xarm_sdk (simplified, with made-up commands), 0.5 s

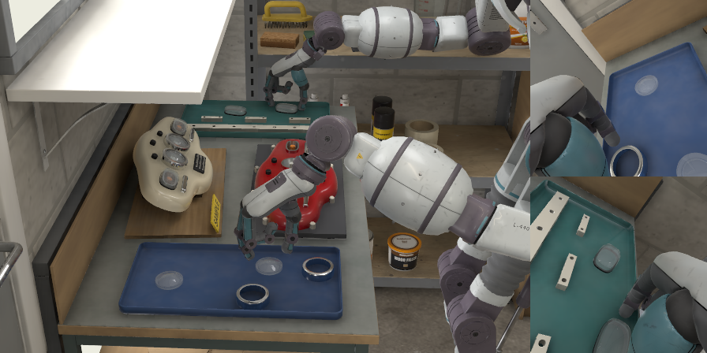R 524 -505 30, 0 0 -100, 97 -26 0, 46, tips 22 12 153, 22 103 154, 9 54 92. L 527 365 103, -1 1 -100, -94 -34 1, 33, tips 21 -21 153, 22 -94 155, 8 -54 93. Base. Camera 451 1592 925, 6 -88 -48, -100 -6 -1
right.set_servo_cartesian([524.0, -505.1, 29.5, -180.0, 0.0, 75.0])
right.set_gripper_position(330)
right.move_thumb(21.6, 12.0, 153.4)
right.move_index(21.6, 103.1, 154.2)
right.move_middle(8.8, 54.4, 92.4)
left.set_servo_cartesian([526.8, 364.8, 103.2, 179.7, 0.7, -70.2])
left.set_gripper_position(233)
left.move_thumb(21.3, -21.4, 153.0)
left.move_index(21.8, -94.4, 154.5)
left.move_middle(8.5, -54.4, 92.7)
base.move(0.0, 0.0, 0.0)

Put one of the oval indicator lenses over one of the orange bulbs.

right.set_servo_cartesian([524.0, -505.1, 21.5, -180.0, 0.0, 75.0])
right.set_gripper_position(203)
right.move_thumb(21.4, 17.9, 153.3)
right.move_index(21.5, 97.9, 154.4)
right.move_middle(8.8, 54.9, 92.2)
left.set_servo_cartesian([526.7, 364.7, 103.1, 179.7, 0.7, -70.2])
left.move_thumb(21.4, -21.2, 152.9)
left.move_index(21.8, -94.5, 154.5)
left.move_middle(8.5, -54.6, 92.8)
base.move(0.1, 0.1, 0.0)
